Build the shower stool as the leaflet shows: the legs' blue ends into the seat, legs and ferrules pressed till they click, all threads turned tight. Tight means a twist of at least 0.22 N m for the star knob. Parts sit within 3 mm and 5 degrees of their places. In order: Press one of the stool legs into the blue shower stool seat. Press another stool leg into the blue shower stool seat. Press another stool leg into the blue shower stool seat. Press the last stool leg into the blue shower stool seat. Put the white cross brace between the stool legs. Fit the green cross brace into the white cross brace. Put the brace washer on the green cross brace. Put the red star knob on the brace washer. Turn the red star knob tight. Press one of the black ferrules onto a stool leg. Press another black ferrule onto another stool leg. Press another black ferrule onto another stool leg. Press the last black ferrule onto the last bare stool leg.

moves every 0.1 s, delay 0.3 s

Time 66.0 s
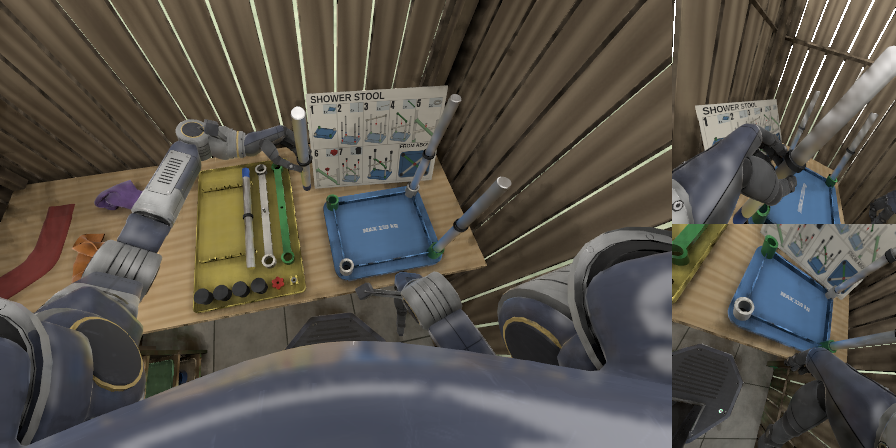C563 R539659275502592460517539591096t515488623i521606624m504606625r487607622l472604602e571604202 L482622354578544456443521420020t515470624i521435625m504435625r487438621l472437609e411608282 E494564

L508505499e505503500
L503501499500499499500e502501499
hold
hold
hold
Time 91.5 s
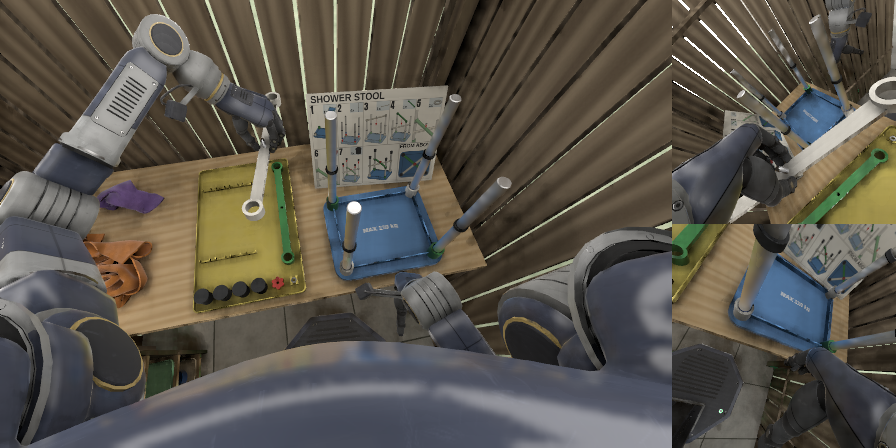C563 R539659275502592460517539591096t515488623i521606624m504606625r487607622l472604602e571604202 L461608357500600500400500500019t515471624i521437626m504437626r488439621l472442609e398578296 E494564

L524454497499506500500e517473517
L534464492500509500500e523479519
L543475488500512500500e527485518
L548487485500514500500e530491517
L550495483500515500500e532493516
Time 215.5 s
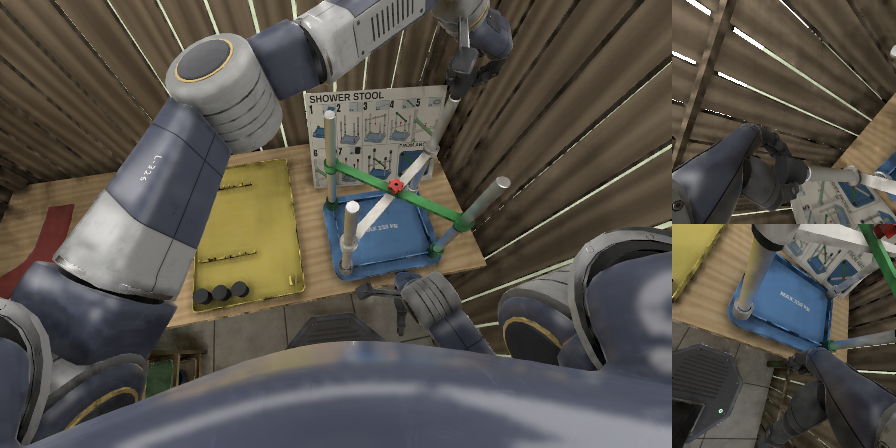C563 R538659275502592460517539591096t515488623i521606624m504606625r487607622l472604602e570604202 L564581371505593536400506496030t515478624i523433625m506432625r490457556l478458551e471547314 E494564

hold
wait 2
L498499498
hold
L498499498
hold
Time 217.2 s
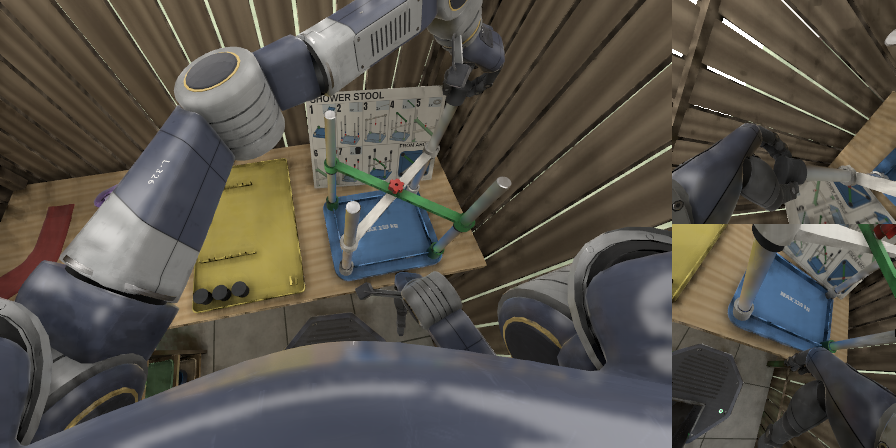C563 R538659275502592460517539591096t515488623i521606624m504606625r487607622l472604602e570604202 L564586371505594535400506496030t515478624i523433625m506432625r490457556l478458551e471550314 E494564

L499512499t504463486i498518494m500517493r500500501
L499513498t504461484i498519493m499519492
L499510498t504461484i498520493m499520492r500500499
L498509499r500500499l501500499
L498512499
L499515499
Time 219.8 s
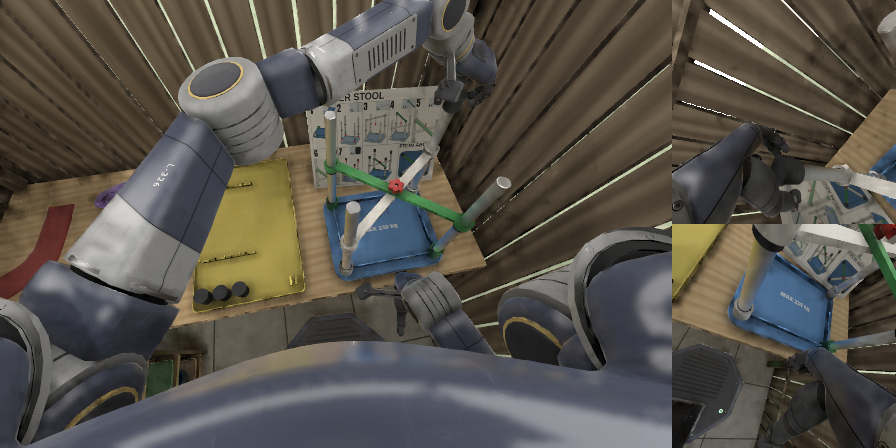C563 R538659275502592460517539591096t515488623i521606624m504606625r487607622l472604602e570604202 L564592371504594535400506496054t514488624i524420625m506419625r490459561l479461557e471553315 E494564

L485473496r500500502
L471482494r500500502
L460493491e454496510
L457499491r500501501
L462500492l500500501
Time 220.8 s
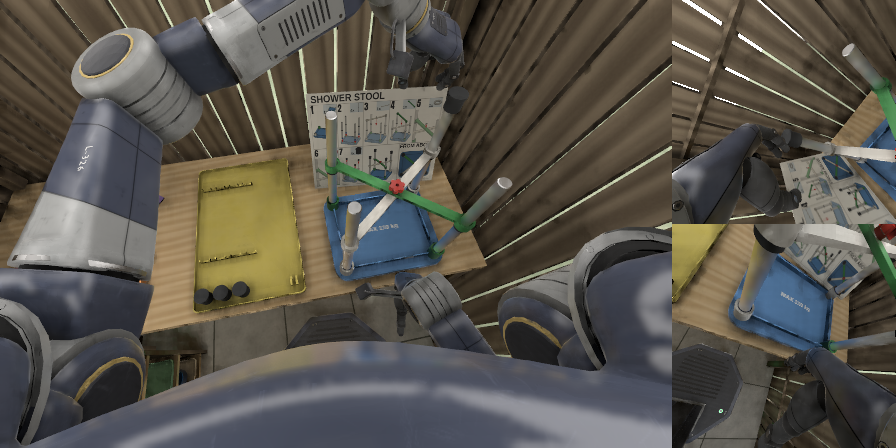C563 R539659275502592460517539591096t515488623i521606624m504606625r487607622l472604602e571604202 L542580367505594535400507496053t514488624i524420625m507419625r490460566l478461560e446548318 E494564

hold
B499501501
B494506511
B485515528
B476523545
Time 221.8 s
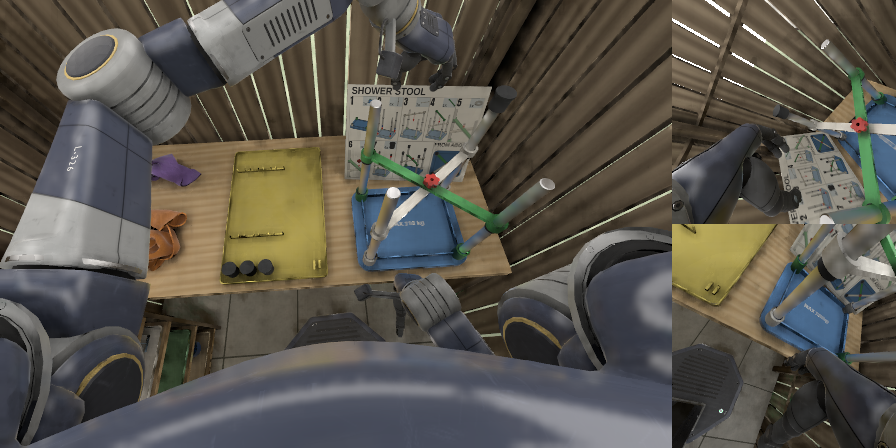C563 R538659274502592460517539591096t515488623i521606624m504606625r487607622l472604602e572604202 L539579366505594535400506496053t514488624i524420625m507419625r490460566l478461560e445548321 E494564

hold
hold
hold
L494497496
hold
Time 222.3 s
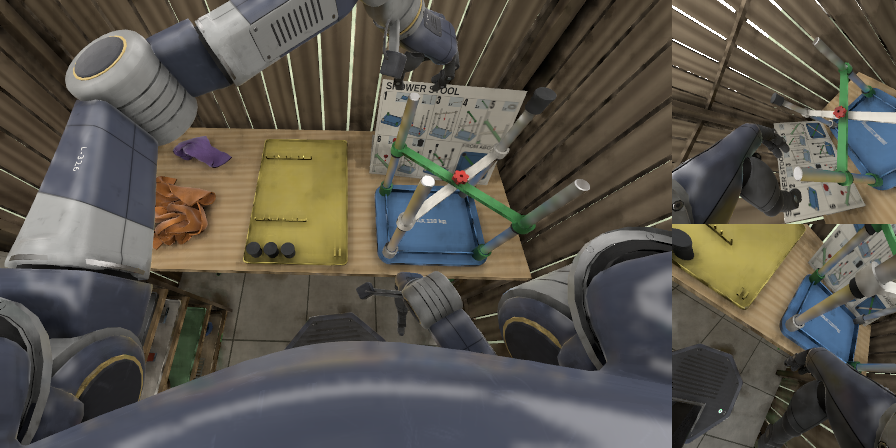C563 R539659275502592460517539591096t515488623i521606624m504606625r487607622l472604602e570604202 L540580367504594535400506496053t514488624i524420625m507419625r490460566l478461560e443549319 E494564

hold
hold
hold
hold
E496500
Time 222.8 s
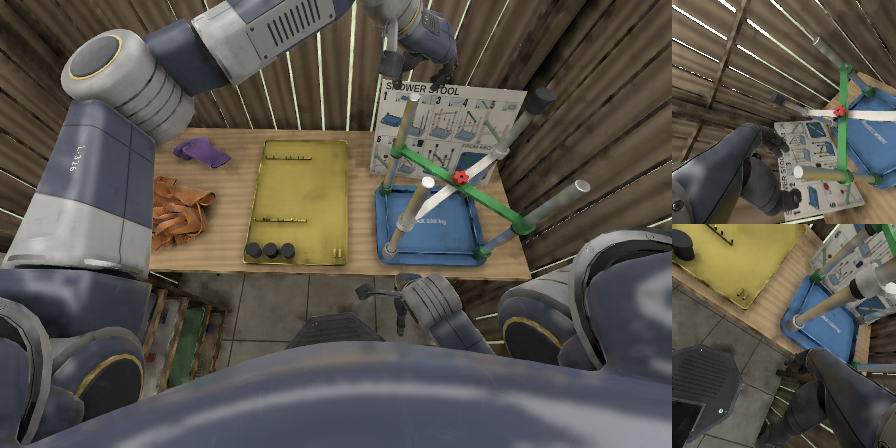C563 R539659275503592460517539591096t515488623i521606624m504606625r487607622l472604602e571604203 L540579367505594535400506496053t514488624i524420625m507419625r490460566l478461560e444548319 E494564

E477494
E450487
E429481
E426480
E446485
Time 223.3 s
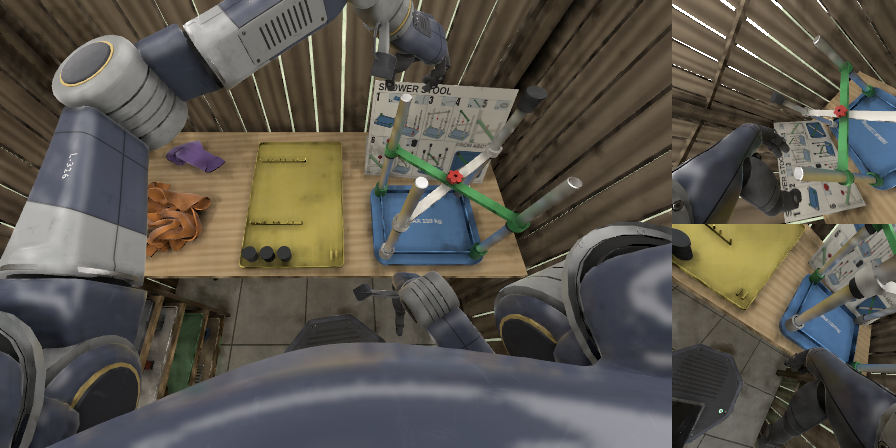C563 R537659277504592460512539591096t515488623i521606624m504606625r487607622l472604602e572604205 L533580368503594535401506491053t514488624i524420625m507419625r490460566l478461560e439549315 E491563

hold
hold
hold
hold
hold
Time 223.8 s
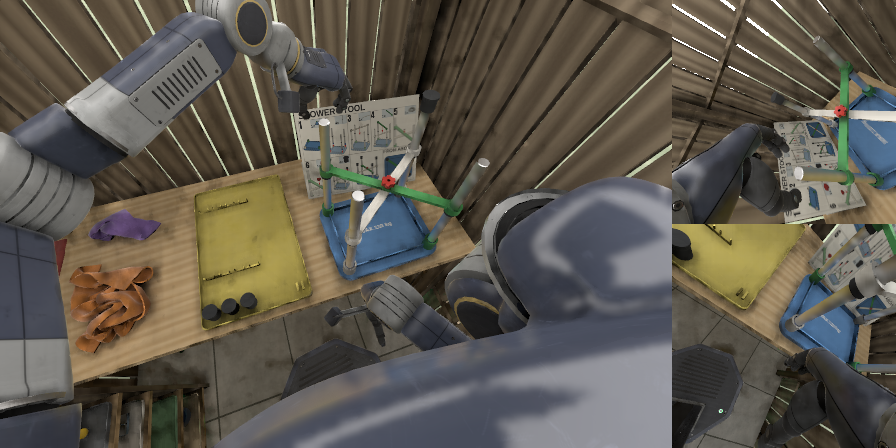C558 R523660284516592463485539591096t515488623i521606624m504606625r487607622l472604602e578606226 L493581371492594534408506462053t514488624i524420625m507419625r490460566l478461560e419550292 E474559

hold
L492509489500503500500
L484521479501507500500
L477529472501510499500
L475533467501512499500e466530478
L474535466500513499500e468530475
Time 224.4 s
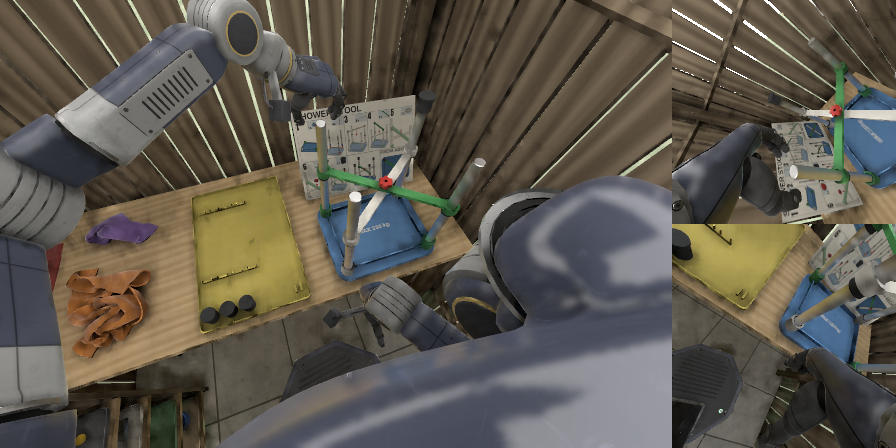C558 R523660284516592463484539591096t515488623i521606624m504606625r487607622l472604602e578606227 L490584368493594534407506465053t514488624i524420625m507419625r490460566l478461560e416551291 E473559

L475536466500513499500e472531473
L475536467500512499500e475531471
L475535467500512500500
L475535467500513500500
L475536467500513500500
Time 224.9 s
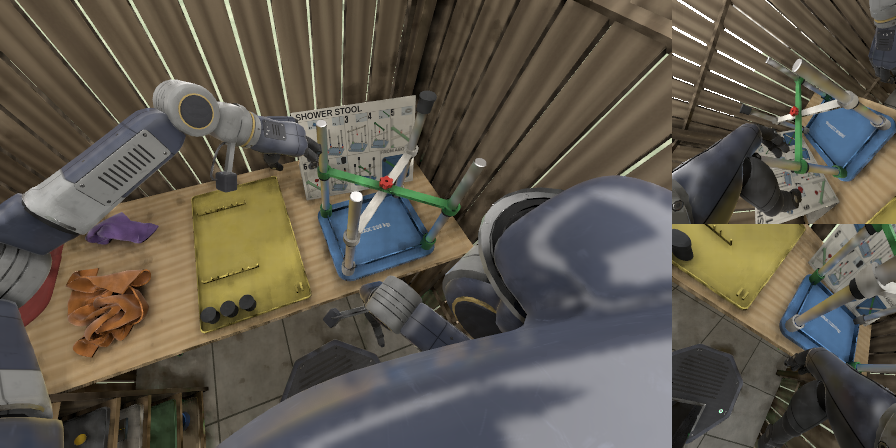C558 R523660284516592464484539591096t515488623i521606624m504606625r487607622l472604602e579606227 L477603351503593537401508487053t514488624i524420625m507419625r490460566l478461560e399567279 E473559

L475536467500512499500e488526467
L475535467500513499500e490523466
L475535467501513500500e493522467
L476536467501513500500e495520468
L475536467500513500500
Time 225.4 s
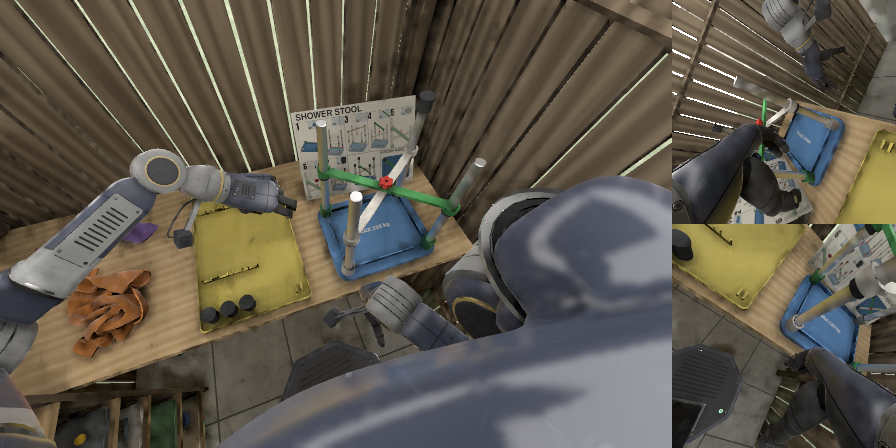C558 R523660284516592464484539591096t515488623i521606624m504606625r487607622l472604602e578606227 L463622334513592536401510510053t514488624i524420625m507419625r490460566l478461560e389584261 E473559

L475535468500512500500
L475535468500512500500
L475536468500513500500e500510477
L475536468500513500500e500507479
L477537470500511500500t501499501e502507482
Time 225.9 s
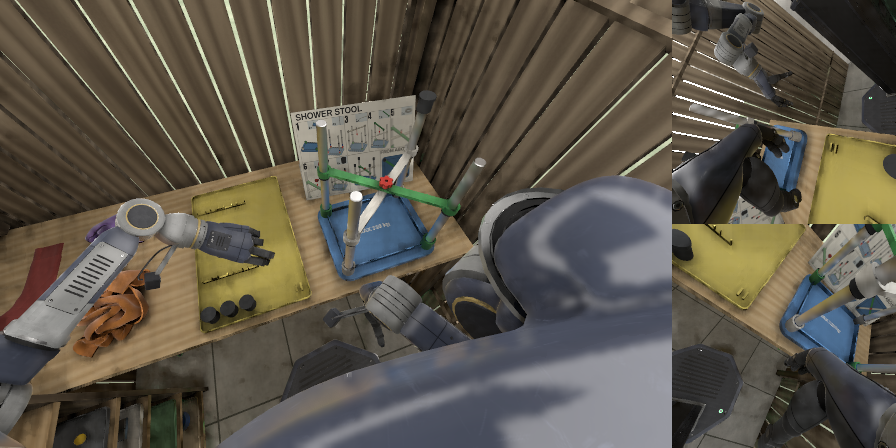C558 R523660284516592464484539591096t515488623i521606624m504606625r487607622l472604602e578606227 L450642316522592534406510533053t514488624i524420625m507419625r490460566l478461560e387595243 E473559

L482537476500509500500e504508488
L488537483500507500500t500499500e506509495
L494531491e506508500
L498523496
L500512498
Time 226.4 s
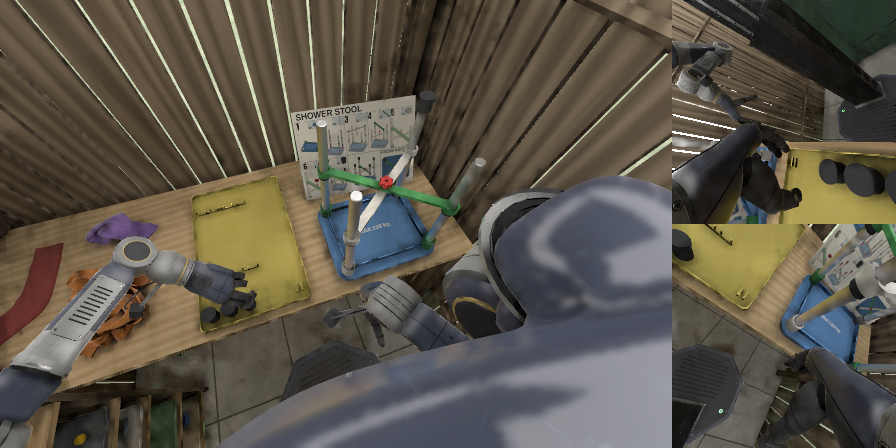C558 R523660284516592464484539591096t515488623i521606624m504606625r487607622l472604602e579606228 L438662301529591529415511552053t515487625i524420625m507419625r490460566l478461560e388600232 E473559

L501503499
hold
hold
hold
hold
L501499500
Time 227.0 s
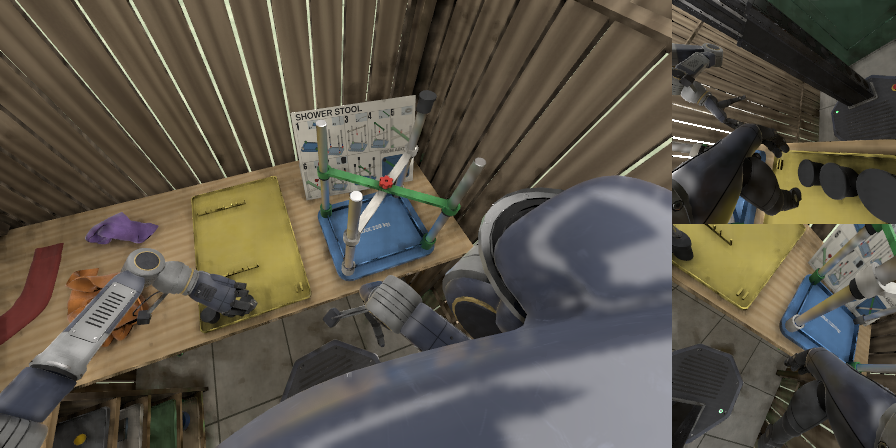C558 R523660284516592464484539591096t515488623i521606624m504606625r487607622l472604602e578606227 L437671300530591528416511553052t515487624i524420625m507419625r490460566l478461560e390603232 E473559

L501499501
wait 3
L501510499500501500500
L500521499
L500524499
L501521499500500501500
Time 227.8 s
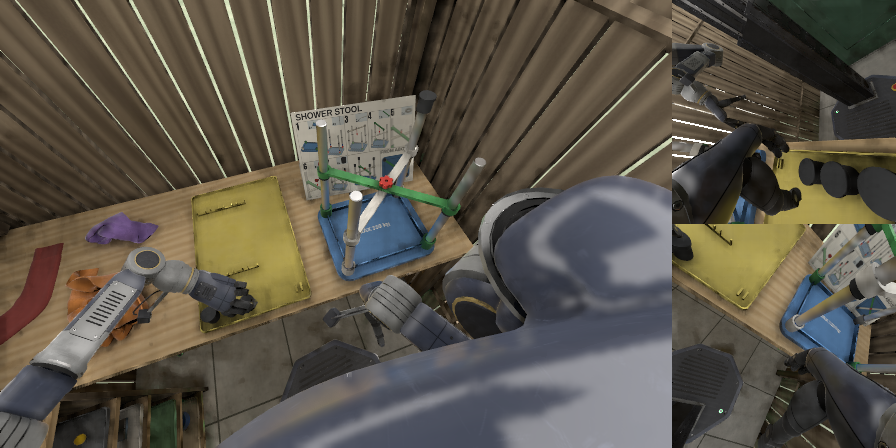C558 R523660284516592464484539591096t515488623i521606624m504606625r487607622l472604602e578606227 L437670300530591528416511553052t515487624i524420625m507419625r490460566l478461560e390603232 E473559

L501516499
L501511499e502501504
L500505499
hold
L500500499
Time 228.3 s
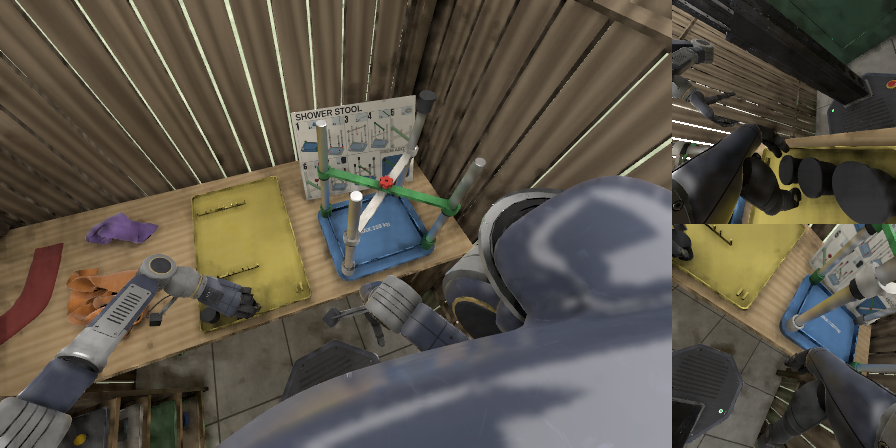C558 R523660284516592464484539591096t515488623i521606624m504606625r487607622l472604602e578606227 L437682300530591528417511554052t515487624i524420625m507419625r490460566l478461560e394607234 E473559

Lt500495500i500505500m500505500
hold
Li500505500m500505500
Lt500496500i500504500m500505500
Lt500496500i500504500m500505500
Li500504500m500505500
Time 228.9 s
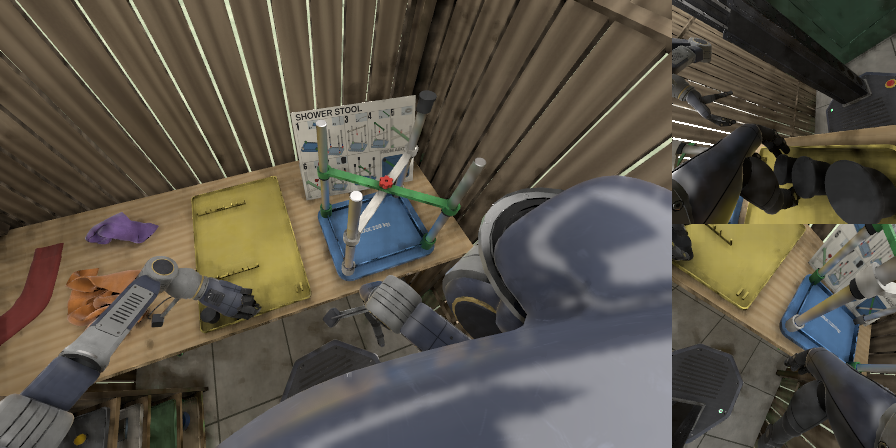C558 R523660284516592464484539591096t515488623i521606624m504606625r487607622l472604602e578606227 L437683300529591528416510554045t515483624i524423625m507423625r490460566l478461560e394607235 E473559

Lt500496500i500504500m500505500
Lt500496500i500504500m500505500
Lt500501500i500504500m500501500
Li500504500
Lt500498500i500499500m500502499
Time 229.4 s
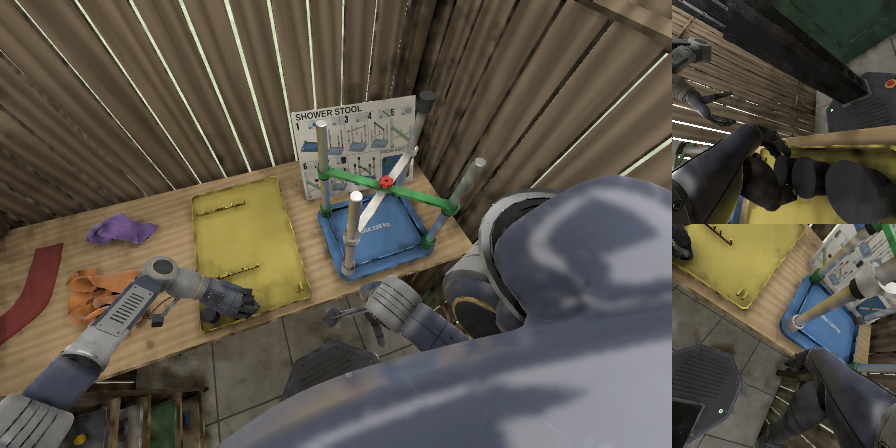C558 R523660284516592464484539591096t515488623i521606624m504606625r487607622l472604602e578606227 L437683300529591528416510554035t515479624i524429625m507430626r490460566l478461560e394607235 E473559

Lt501491499i499500500m500505499l501500499
Lt501486498i499502499m499506498r500500497l501500497
Lt501488498i499504499
Li499505499m500507498r500500497
Lm500507498r500500497l501500498
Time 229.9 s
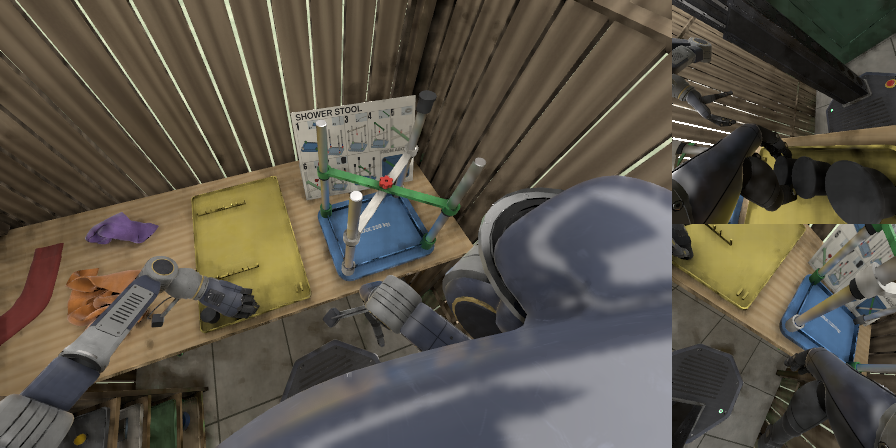C558 R523660284516592464484539591096t515488623i521606624m504606625r487607622l472604602e578606227 L437683300529591528416510554033t515479625i524431625m507431626r490460566l479461560e394607235 E473559

Lt500488497i500505499l501500498
Lr500500497l500500498
Lm500507498r500500497l500500498
L501492500i499505499l500500498
L501478500t501487498r500499498l500499498
L502466502r500499498l500499498
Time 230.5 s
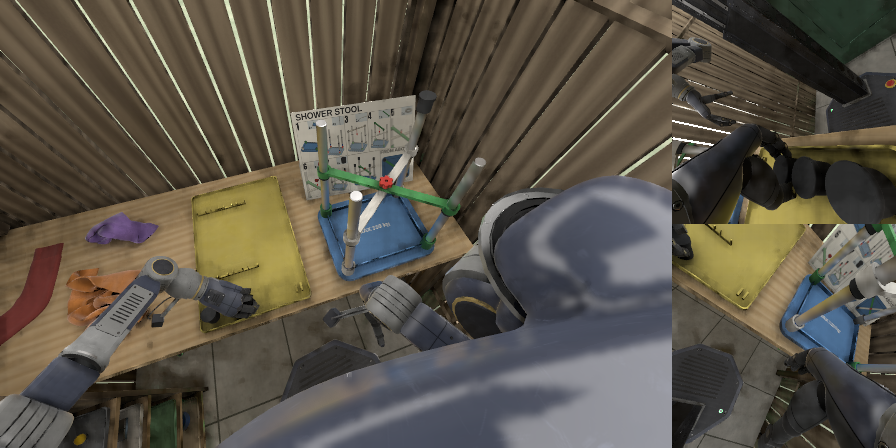C558 R523660284516592464484539591096t515488623i521606624m504606625r487607622l472604602e578606227 L437683300529591528416510554030t515477624i524432625m506431626r490460561l479460555e394607235 E473559

L505460504500499500500t501487497i499506499m500508497e489487497
L509456509500497500500t500486497r499499499l500499498e489486501
L514454515500495500500e491487507
L518453519500495500500r500499499l500499499e492487512
L518452520500495500500r500498499e493486516
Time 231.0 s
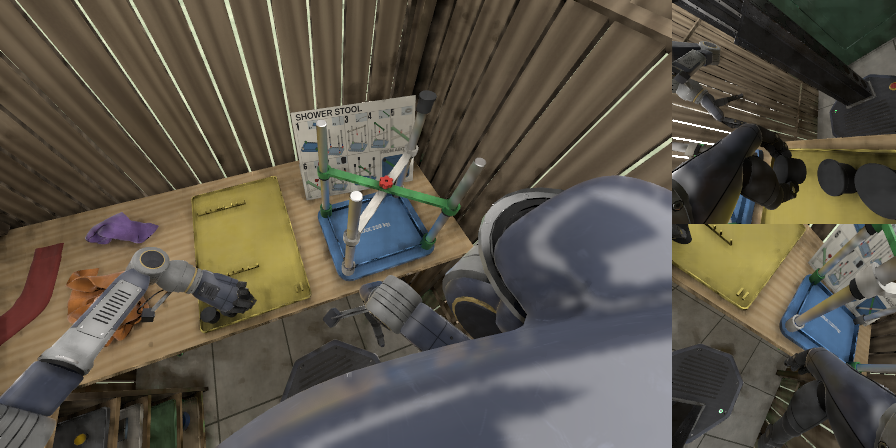C558 R523660284516592464484539591096t515488623i521606624m504606625r487607622l472604602e578606227 L438670301529591528416510553030t515477625i524432625m506431626r490459557l479459552e391603233 E473559

L518452519500495500500e494485518
L518453519500495500500e495484519
L518453519500495500500e496482521
L517453519500494500500e496479523
L517453519500494500500e498479524
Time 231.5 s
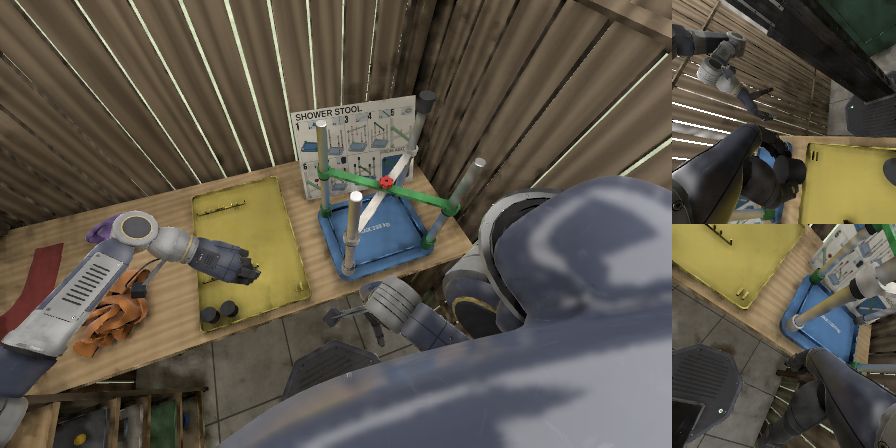C558 R523660284516592464484539591096t515488623i521606624m504606625r487607622l472604602e578606227 L446645311526592530411510545030t515477625i523432625m507432625r490457556l478458551e386595240 E473559

L518452519500495500500e500478525
L518452520500495500500e502476527
L517453520500495500500e503474526
L518453519500494500500e505472526
L519453519500494500500e507472525
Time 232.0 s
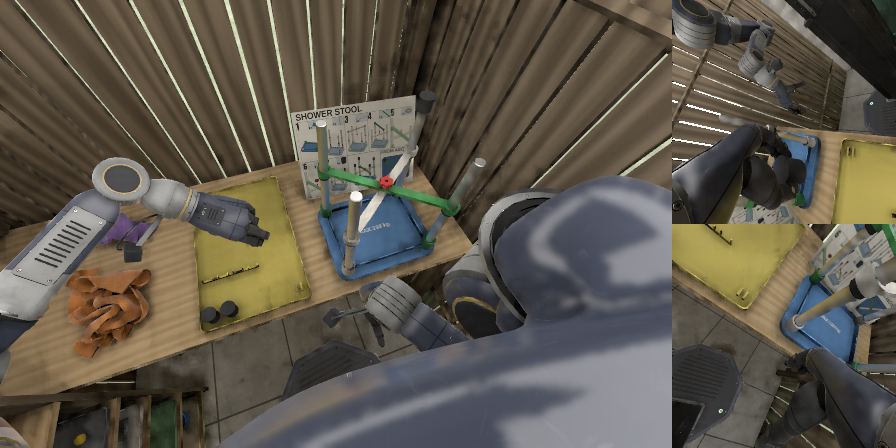C558 R523660284516592464484539591096t515488623i521606624m504606625r487607622l472604602e579606227 L455619322522592532407509536030t515477625i523432625m507432625r490457556l478458551e385584253 E473559

L521454518500495500500e510470526
L526456518500495500500
L532461517501494500500
L538466515501493501500
L544472513500493501500e523473526
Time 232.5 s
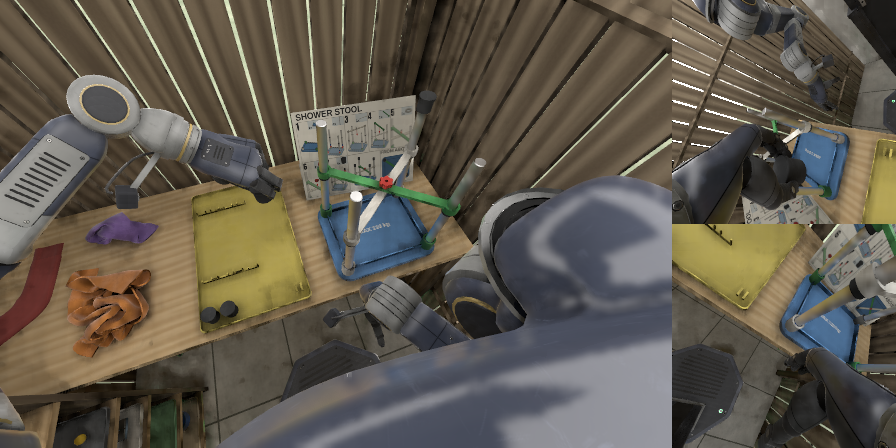C558 R523660284516592464484539591096t515488623i521606624m504606625r487607622l472604602e579606227 L465593333518593533404509526030t515477625i523432625m507432625r490457556l478458551e388568267 E473559

L549479510500494500500e528475525
L551487507500494500500e530481523
L553493504500494500500t501485497m499508498e530484520
L554498503501494500500e534486520
L554501502501494500500e537489519
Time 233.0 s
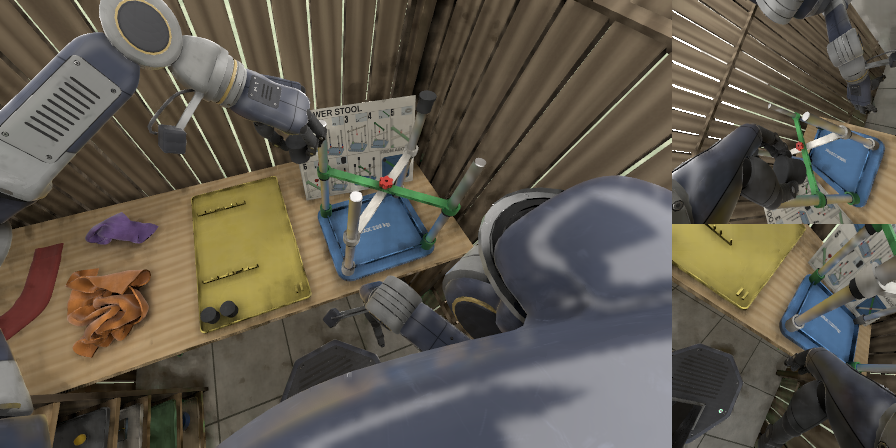C558 R523660284516592464484539591096t515488623i521606624m504606625r487607622l472604602e578606227 L487576341513593535401508515030t515477625i523432625m507432625r490457556l478458551e401553282 E473559

L553502501501495500500e539490517
L553502501500495500500e541489514
L554503501500495500500e545489512
L554502501501495500500
L553502501501494500500
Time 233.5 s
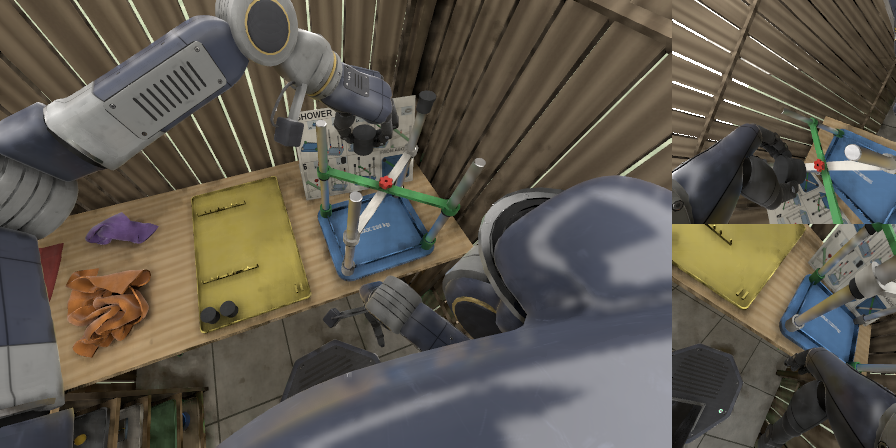C558 R523660284516592464484539591096t515488623i521606624m504606625r487607622l472604602e578606227 L516575344509593535400508504030t515477625i523432625m506432626r490457556l478458551e420546292 E473559

L553502501501494500500
L553502501500495500500e554497499
L553503502500495501500e559499494
L550505502501495501500e556502489
L544509501501496500500
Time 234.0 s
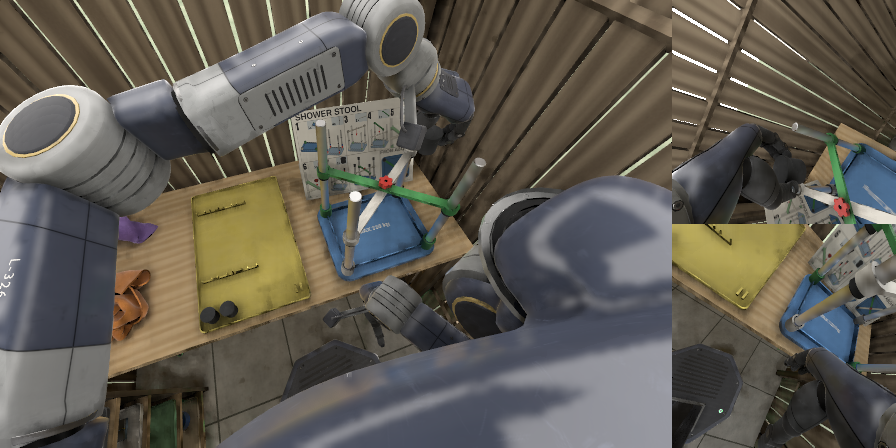C558 R523660284516592464484539591096t515488623i521606624m504606625r487607622l472604602e578606227 L546576345505593536400507494030t515477625i523432625m506432626r490457556l478458551e447541297 E473559

L533512500501497500500
L520516500e529515492
L509514500
hold
L499501499
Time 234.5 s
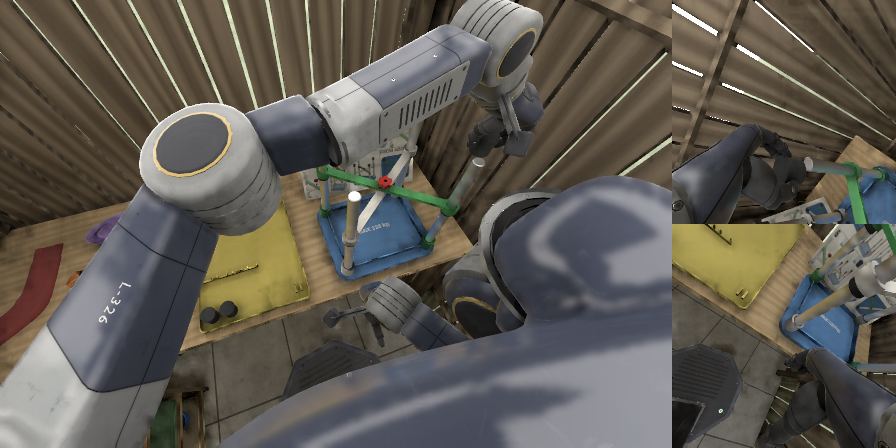C558 R522660284516592464484539591096t515488623i521606624m504606625r487607622l472604602e577606227 L571579346501594535401506486030t515477625i523432625m506432626r490457556l478458551e475543291 E473559

hold
hold
hold
hold
L499499497t500485496
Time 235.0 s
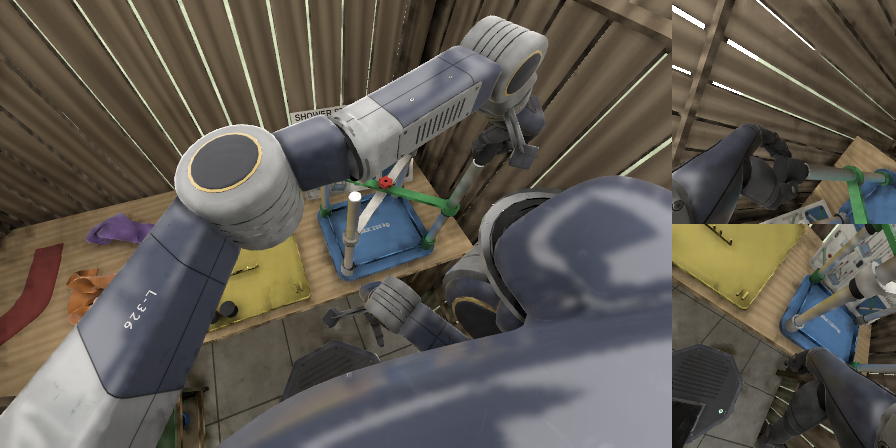C558 R523660284516592464484539591096t515488623i521606624m504606625r487607622l472604602e578606227 L573583346501593536401506485030t515477625i523432625m506432626r490457556l478458551e479546290 E473559

hold
L499499497
hold
hold
L500504499
L500509498
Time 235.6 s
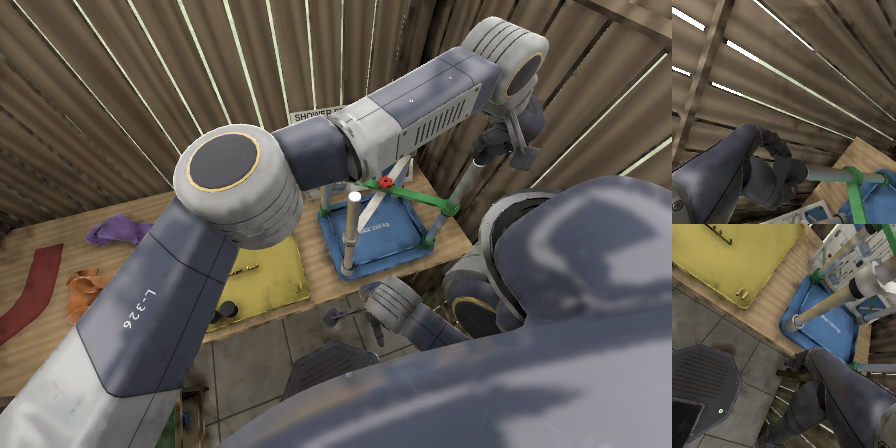C558 R523660284516592464484539591096t515488623i521606624m504606625r487607622l472604602e578606227 L573583346501593536401506486030t514477624i523432625m506431626r490457556l478458551e479546290 E473559

L500511498
L499508499
L499504498
hold
hold
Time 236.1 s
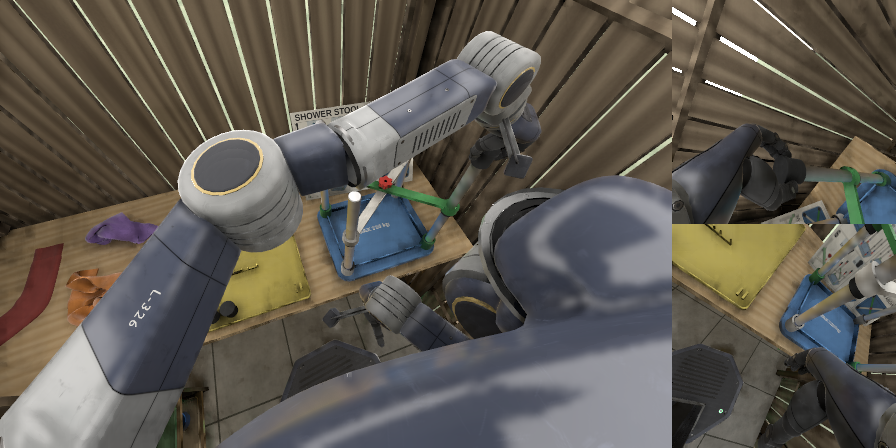C558 R523660284516592464484539591096t515488623i521606624m504606625r487607622l472604602e578606227 L574587346501593536401506485030t514477624i523432625m506431626r490457556l478458551e479548291 E473559

L500506498t501482496i499508498m500510497
L500512498t503470490i499514496m500516494r500500501l500500501
L499513498t504462485i498518494m500520492
L499511499
L500510498t505461484i497519493m499521491r500500499l501500500
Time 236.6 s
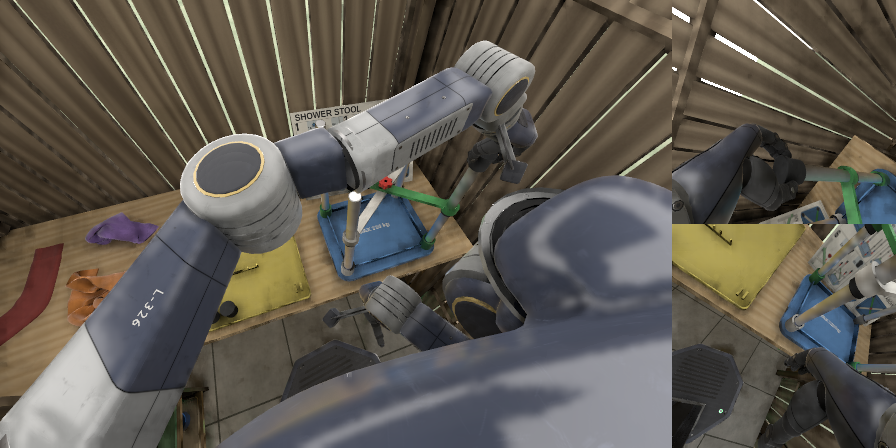C558 R523660284516592464484539591096t515488623i521606624m504606625r487607622l472604602e578606227 L574590346501593536401506486030t514477624i523433625m506432626r490457556l478458551e478549291 E473559

L499511498t506461484i497518494
L499515499t507461484
L499518499
L499518499499500502500
hold
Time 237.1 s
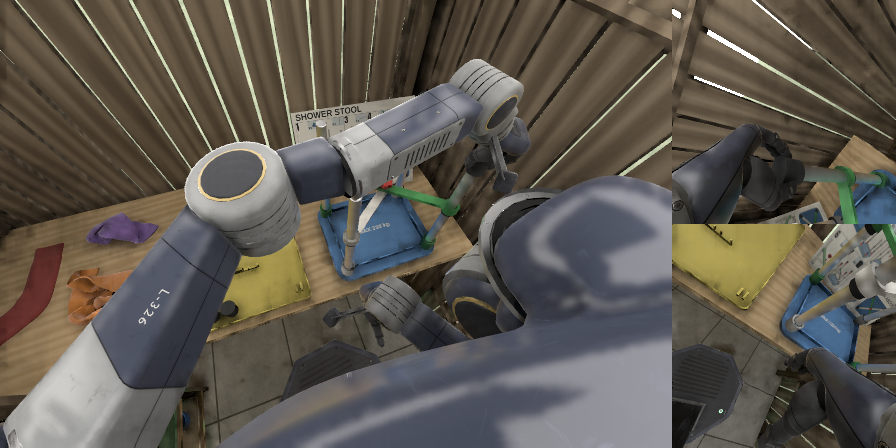C558 R523660285516592464484539591096t515488623i521606624m504606625r487607622l472604602e578606228 L574593346502593537401508486028t511476624i523434625m507432626r490457556l478458551e478552292 E473559

hold
L499508500
L499501500t507469490i499513496m499516494
L500500500t502489498i500505499m499506498
Lt499501500i500499500m500499500
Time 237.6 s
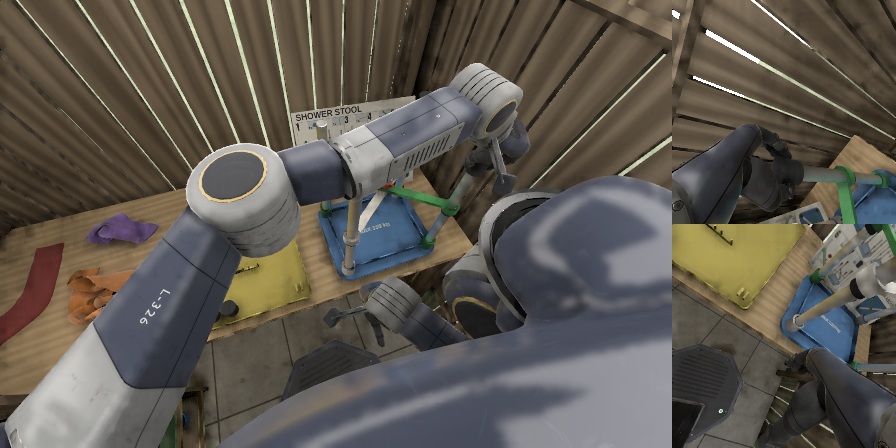C558 R523660285516592464484539591096t515488623i521606624m504606625r487607622l472604602e578606228 L574594346502593538401508485028t510476624i523435625m507432625r490457556l478458551e479553292 E473559

Lt499501500i499498500m500498500
Lt499502499i499496500m500496500
Lt500503499i500496500m500496500
Lt502510500i500487501m500489500r500500503l500501501
Lt504509501i501489501r500501504l501502505
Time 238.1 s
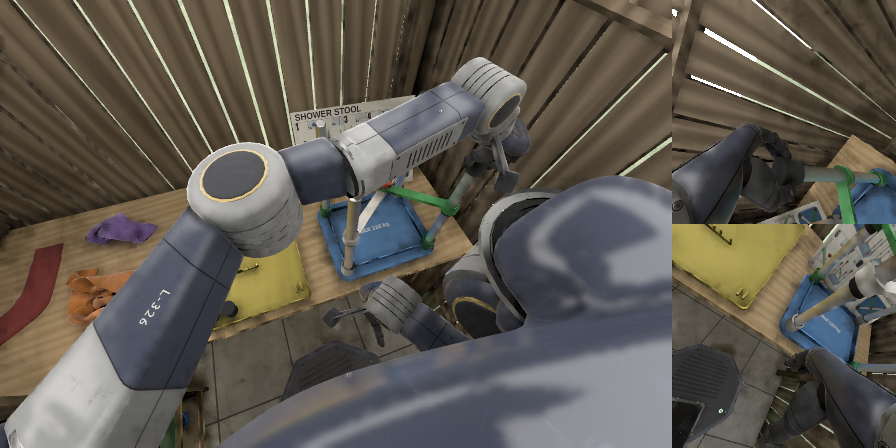C558 R523660284516592464484539591096t515488623i521606624m504606625r487607622l472604602e578606227 L574593346500593536401506486033t510479624i523433625m507430626r490457556l478458551e479552291 E473559

Lt504505501r500502507l500501504
Lr500501504l500501503
L499497498m499500500r500499503l500500502e502495500
L499485499t501499500r500500502
L497473499l500500502
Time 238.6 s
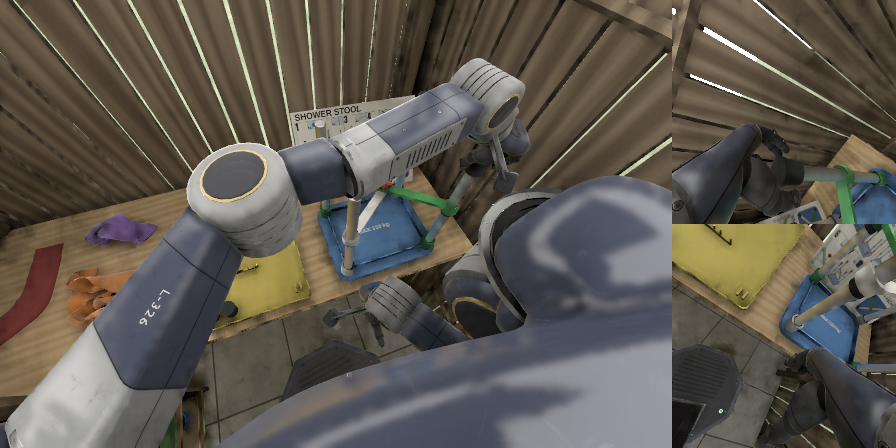C558 R523660284516592464484539591096t515488623i521606624m504606625r487607622l472604602e578606227 L574594346500593536401506486054t514488624i524420626m507419626r490459562l479460555e478552291 E473559

L488470497500501500500r500500502
L476473496500502500500t500499500r500500502l500500502
L461482497500503500500r500501501e458492513
L451491496500505499500r500501501e445494513
L446496496500505499500l501501501
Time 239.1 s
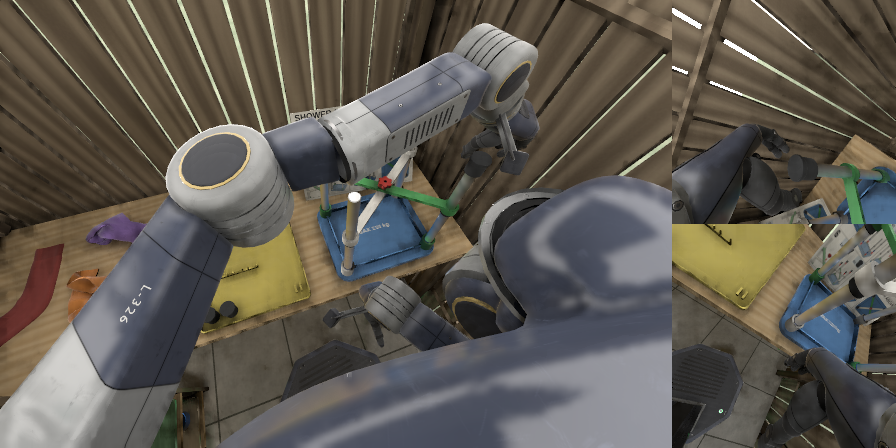C558 R522661284516592464484539591096t515488623i521606624m504606625r487607622l472604602e577606227 L570584346501593536401506486053t515487624i524420626m506419626r490459565l478460558e476547292 E473559

L446496496500505500500
L448496495500505500500
L448497495500506500500e450506497
L447497496499506500500e451506493
L447496496499505500500e456507491
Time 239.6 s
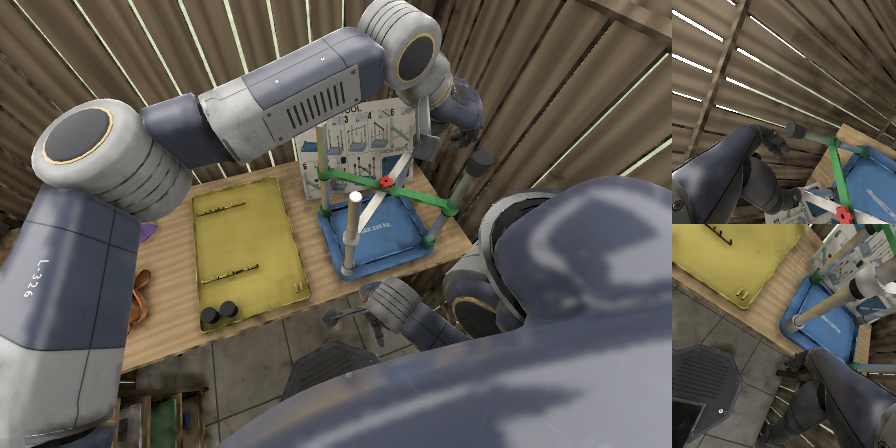C558 R523660284516592463484539591096t515488623i521606624m504606625r487607622l472604602e578606227 L544579344505593537400507495052t515487624i524420626m506419626r490460566l479461560e448545297 E473559

L447496496500505500500e457509488
L447496496500505500500e458511485
L447496496500505500500e462511484
L447497495499506500500e464512482
L447499495499506500500e467513481
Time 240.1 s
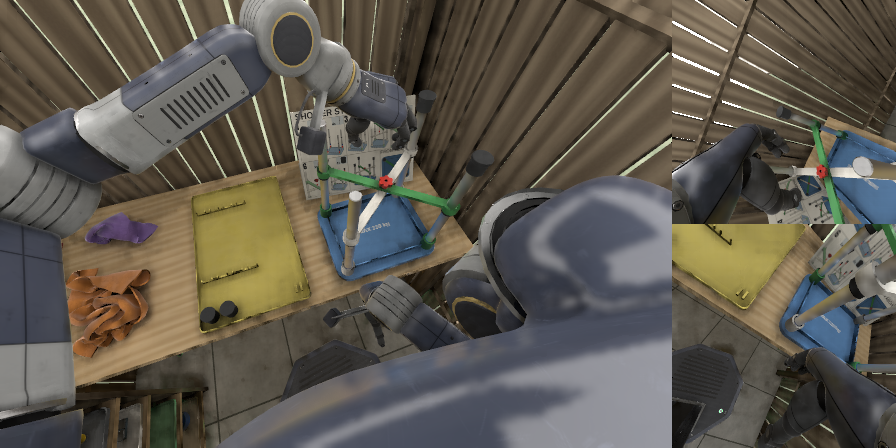C558 R523660284516592464484539591096t515488623i521606624m504606625r487607622l472604602e578606227 L516576343509593537400508505052t515487624i524420626m506419626r490460566l479461560e422548293 E473559

L447502494500505500500e468513479
L448507492500506500500e471515478
L450513489500506500500
L454519486500506500500
L458525483500506500500e478525473
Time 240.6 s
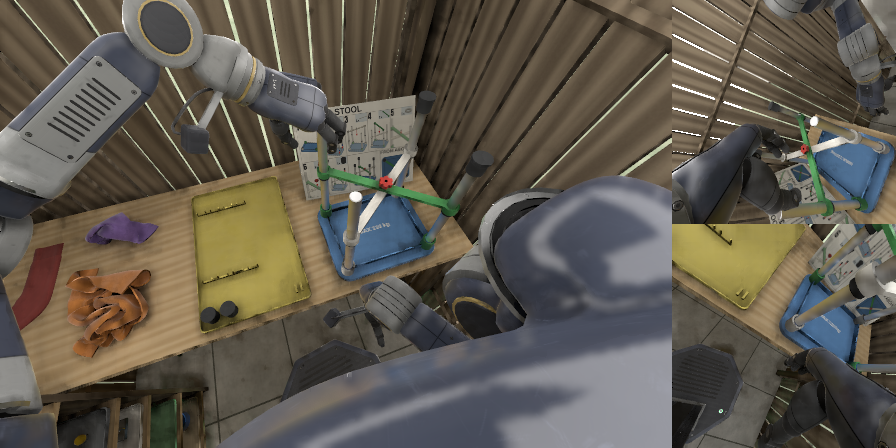C558 R523660284516592464484539591096t515488623i521606624m504606625r487607622l472604602e578605227 L487576341513592536401508515052t515487624i524420626m506419626r490460566l479461560e403555283 E473559

L463530481500506500500e480523472
L467534480500506500500e484525472
L471538478499506500500e487528471
L475540478499505500500e490527471
L477541478500505500500e493527471
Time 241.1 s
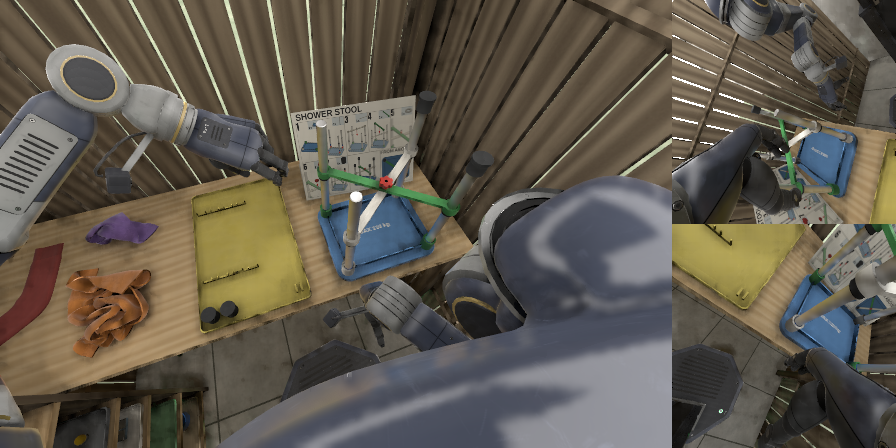C558 R523660284516592464484539591096t515488623i521606624m504606625r487607622l472604602e579605227 L464590333518592535404509526052t515487624i524420626m506419626r490460566l479461560e389568269 E473559

L478541477500505500500e495525471
L478541477500505500500e497524471
L479541478500505500500e499522471
L479541477500505500500e501520472
L478542477500505500500e502518473
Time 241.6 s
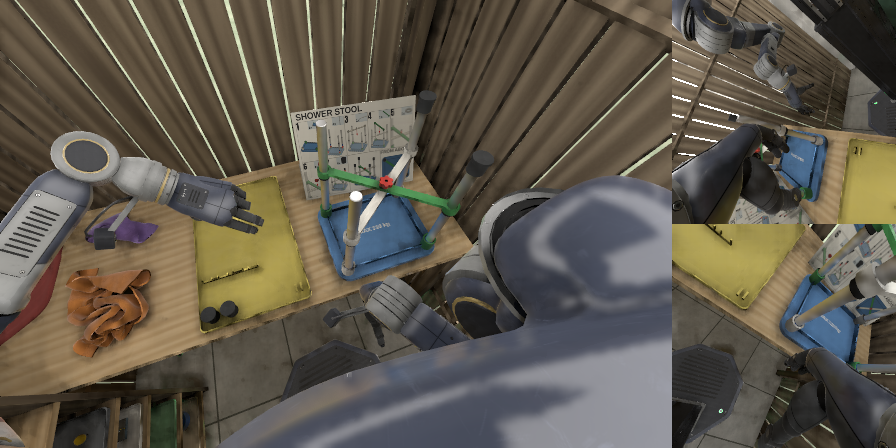C558 R523660284516592464484539591096t515488623i521606624m504606625r487607622l472604602e579605227 L450612321522592533407510535052t515487624i524420626m506419626r490460566l479461560e384583252 E473559

L478542478500505500500e503516475
L478541478500505500500
L478541478500505500500
L478541477499505500500
L478541478499505500500e504508485
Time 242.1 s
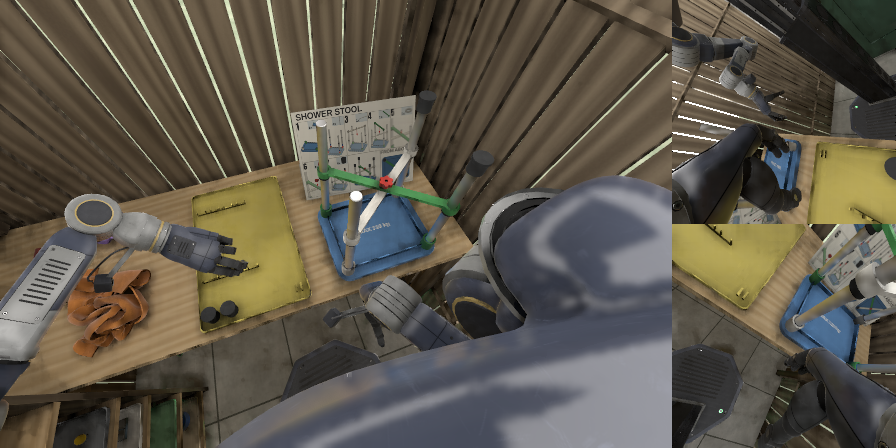C558 R523660284516592464484539591096t515488623i521606624m504606625r487607622l472604602e579606227 L438635309526591531411510544052t515487624i524420626m506419626r490460566l479461560e385594236 E473559

L480542480500505501500e504506489
L485541484500504501500e506508493
L490538488500503500500e507509498
L495531494e506508502
L499522498
